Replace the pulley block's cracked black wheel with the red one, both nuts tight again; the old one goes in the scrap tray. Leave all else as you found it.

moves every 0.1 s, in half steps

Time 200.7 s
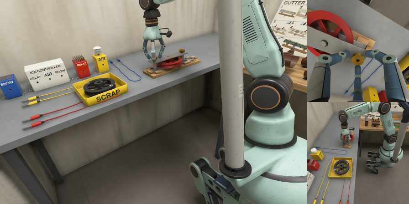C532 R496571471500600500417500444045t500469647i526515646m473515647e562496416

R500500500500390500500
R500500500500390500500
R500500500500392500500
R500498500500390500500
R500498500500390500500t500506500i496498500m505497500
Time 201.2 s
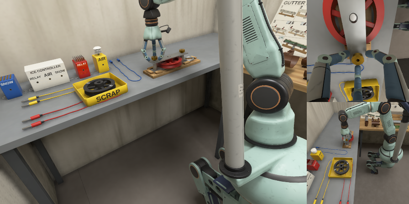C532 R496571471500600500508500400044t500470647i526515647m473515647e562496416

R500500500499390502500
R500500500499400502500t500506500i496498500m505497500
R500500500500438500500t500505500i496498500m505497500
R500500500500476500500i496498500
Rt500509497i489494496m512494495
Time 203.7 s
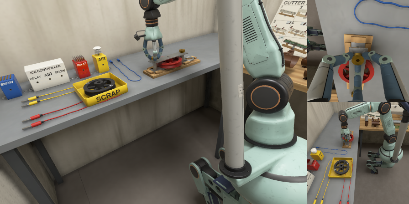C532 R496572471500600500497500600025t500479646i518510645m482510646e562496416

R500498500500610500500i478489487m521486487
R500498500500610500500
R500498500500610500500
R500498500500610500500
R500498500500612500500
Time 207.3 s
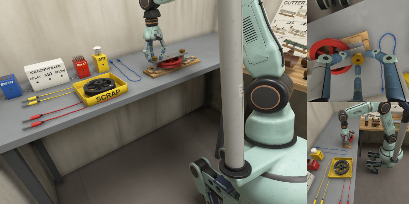C532 R496571471500600500401500513045t500470647i527515647m473515646e562496416

R500500500500390500500
R500500500500390500500
R500500500500390500500
R500500500499390502500
R500500500499390502500
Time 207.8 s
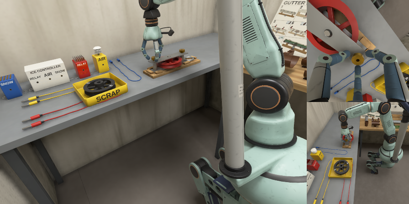C532 R496571471500600500439500421045t500470647i527515647m473515646e562496417

R500500500502392501500
R500500500502392501500
R500500500500390500500t500506500i495498500m505497500
R500500500500390500500m508495500
R500500500500398500500t500506500i495498500m504498500
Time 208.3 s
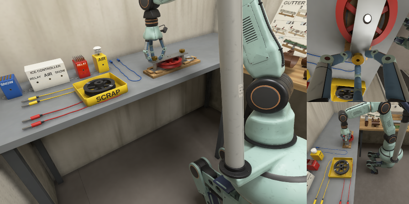C532 R496571471500600500538500407037t500474647i523514647m477513646e562496416

R501500498500436500500t500505500i496497500m504498500
Rt500502500i499499500m501500500
R500500500t500509496i490494495m511494495
R500500500500508500500t500516492i481489489m520489489
R500500500500546500500t500517492i481489490m520488489
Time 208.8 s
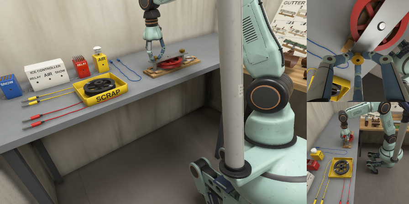C532 R496572471500600500560500420026t500479646i518510645m482511645e562496416

R500500500500588500500t500519490i478487487m523486486
R500498500500608500500t500521489i475487485m524484484
R500498500500610500500
R501498498500610500500
R501498498500612500500
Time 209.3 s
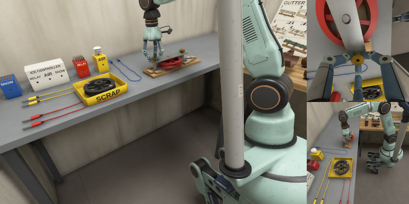C532 R496572471500600500471500404025t500479646i518509645m483511645e562496416

R500498500498610499500
R500498500498610499500
R501498498500610500500
R501498498501610498500
R501498498500610500500
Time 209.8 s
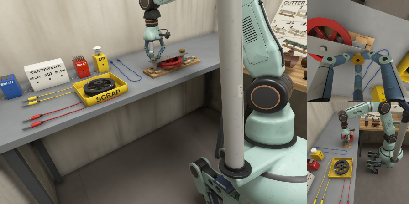C532 R496572471500600500406500467025t500480646i518510645m483511645e562496416

R500498500500610500500i475488485m523483484
R500498500500612500500
R500498500500610500500
R501498498500610500500
R500498500498608499500
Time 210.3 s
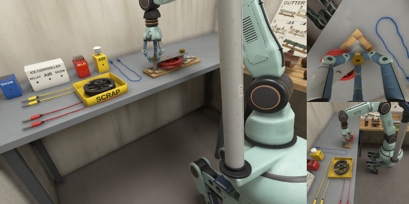C532 R496572471500600500424500565025t500479646i518510645m483510645e562496416

R500498500500610500500
R500498500500610500500
R500498500500612500500
R500498500500610500500
R500498500500610500500
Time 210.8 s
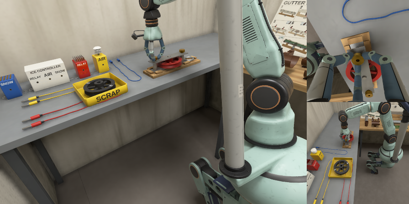C532 R496572471500600500528500596025t500479646i518510645m483510645e562496416

R500498500500610500500
R500498500501610498500
R500498500501610498500
R500498500500610500500
R500498500500610500500
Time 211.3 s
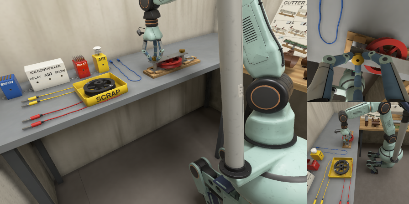C532 R496572471500600500597500524025t500479646i518510645m483510645e562496416

R500498500500610500500
R500498500500602500500t500516492i481491490m518487489
R500498500500564500500t500505498i493497497m507495497
R500498500500522500500t500499500i501500500m499500500
Rt500497500i503501500m498501500
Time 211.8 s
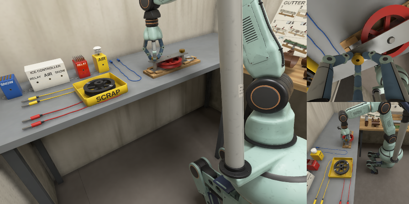C532 R496572471500600500590500456027t500478646i519510645m481511646e562496416

Rt500495500i504502500m496502500
Rt500492500i506504500m493503500
Rt500494500i505504501m494503500
hold
Rm498501501
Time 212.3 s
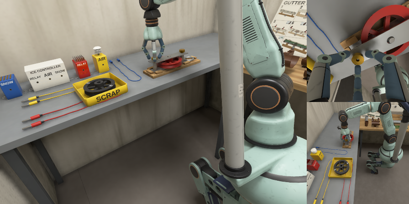C532 R496572471500600500590500456044t500470646i526515646m474515646e562496416

hold
hold
R500500500500454500500
R500500500500408500500
R500500500500392500500
R500500500500392500500
